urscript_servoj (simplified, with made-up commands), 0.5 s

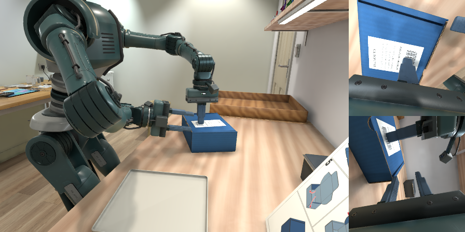R joints 44 50 -105 130 130 83 -167, 400 -143 112, 98 12 -14, 13 3 99, 40. L joints 86 5 -102 80 87 -77 -8, 454 -44 85, 1 0 -100, -99 -10 -1, 0. Torso joints 411. Base. Camera 333 -884 345, 2 96 -28, 100 -2 2
right: servoj([0.7745, 0.8804, -1.8342, 2.2771, 2.2627, 1.4511, -2.9196])
right: rq_move(162)
left: servoj([1.4953, 0.0841, -1.7742, 1.3924, 1.5203, -1.3455, -0.1436])
left: rq_move(255)
set_torso([0.411])
set_base([0.000, 0.000, 0.0000])

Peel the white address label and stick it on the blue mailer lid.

right: servoj([0.7746, 0.8795, -1.8341, 2.2759, 2.2633, 1.4509, -2.9196])
left: servoj([1.5618, 0.2013, -1.7217, 1.5137, 1.5620, -1.4117, -0.1522])
left: rq_move(158)
set_base([0.000, 0.000, 0.0001])
